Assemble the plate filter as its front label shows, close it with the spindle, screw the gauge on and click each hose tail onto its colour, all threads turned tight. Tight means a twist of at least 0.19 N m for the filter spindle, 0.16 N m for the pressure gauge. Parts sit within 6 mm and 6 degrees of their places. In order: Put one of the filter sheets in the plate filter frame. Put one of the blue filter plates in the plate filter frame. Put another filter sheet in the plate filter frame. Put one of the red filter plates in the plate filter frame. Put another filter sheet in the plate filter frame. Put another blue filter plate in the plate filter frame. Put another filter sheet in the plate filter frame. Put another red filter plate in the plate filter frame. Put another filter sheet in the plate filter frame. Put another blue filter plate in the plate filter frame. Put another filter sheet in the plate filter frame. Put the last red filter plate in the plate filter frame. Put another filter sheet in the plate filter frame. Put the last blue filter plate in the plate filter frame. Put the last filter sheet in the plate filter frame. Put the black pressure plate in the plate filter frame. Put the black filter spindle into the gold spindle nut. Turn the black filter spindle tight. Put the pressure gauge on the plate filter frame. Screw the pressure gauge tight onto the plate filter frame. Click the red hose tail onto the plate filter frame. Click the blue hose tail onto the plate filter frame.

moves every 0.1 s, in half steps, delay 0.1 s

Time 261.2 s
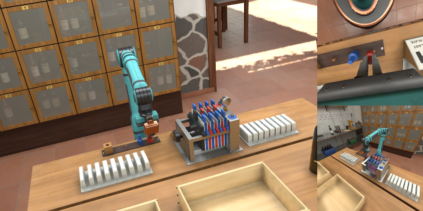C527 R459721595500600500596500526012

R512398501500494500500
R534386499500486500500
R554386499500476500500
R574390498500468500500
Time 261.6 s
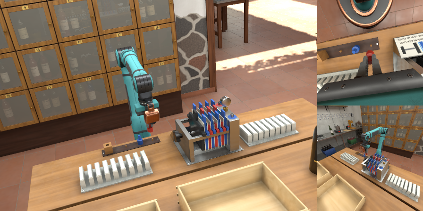C527 R462703595500600500595500531012

R582394497500464500500
R586396497501462498500
R586398497501462498500
R590400499501462498500
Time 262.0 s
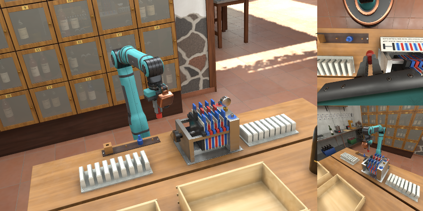C527 R476685594500600500586501551012

R594406501501460498500
R606422503503460500500
R616440504503460500500
R626462508500462500500
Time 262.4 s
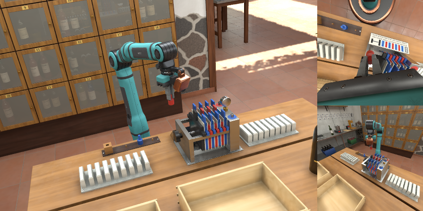C527 R493669594500600500571500571012

R631480510500462500500
R634492513500464497500
R634498512502464499500
R633500512501466497500
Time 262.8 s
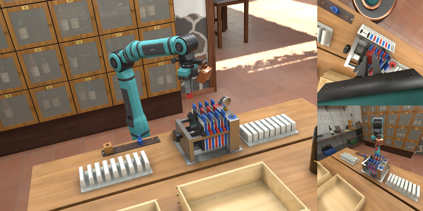C527 R517665595499600500553500585012

R633502512502466499500
R626502513501468497500
R615506511502470499500
R585520509499476498500
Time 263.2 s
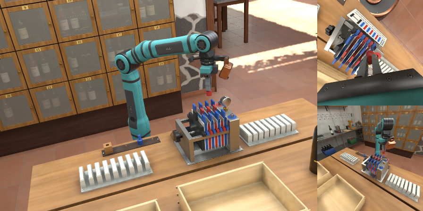C527 R540665597499600500534500594012

R557536506499484498500
R524546503499492498500
R507546502
R499532502
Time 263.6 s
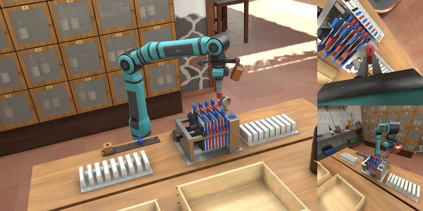C527 R550672598500600500525500597012

hold
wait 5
R496496501
hold
hold
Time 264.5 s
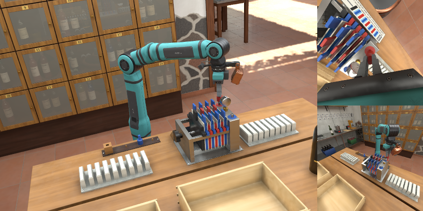C527 R550675598500600500525500597012

R497498503
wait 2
R497500503
R497504503
R497508503
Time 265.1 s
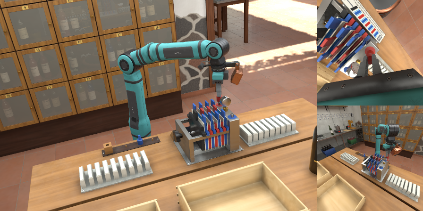C527 R549675598500600500525500597012

R497510503
R497510503
R497510503
R498510501
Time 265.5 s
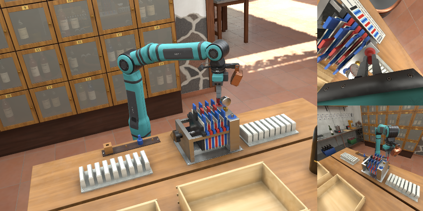C527 R549677598500600500525500597012

R499510502
R498512501
R499516502
R498518501
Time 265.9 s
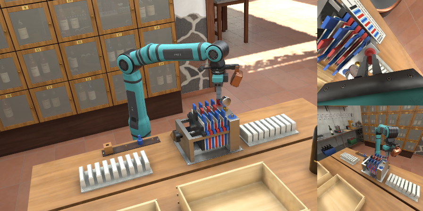C527 R549678598500600500525500597012

R497520503
R497520503
R497524503
R497528503
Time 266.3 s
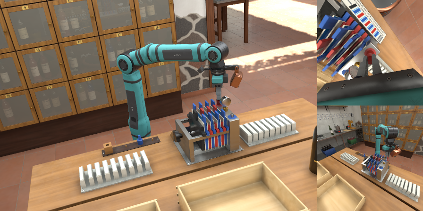C527 R549679598501600499525500597012

R499532502
R499534502
R499498502500500500500
R499494502501500502500
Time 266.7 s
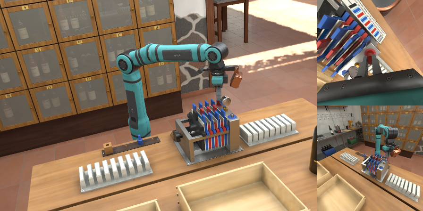C527 R549681598501600499525500597012

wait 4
R497488503500500500500
R497486503
hold
hold
R497496503
hold
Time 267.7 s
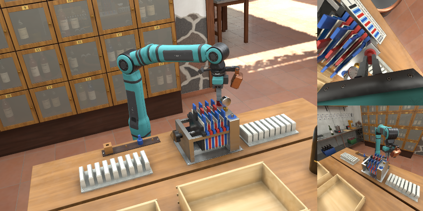C527 R549681598500600500525500597012

hold
hold
R499498502500500500500
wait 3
R499498502500500500524
hold
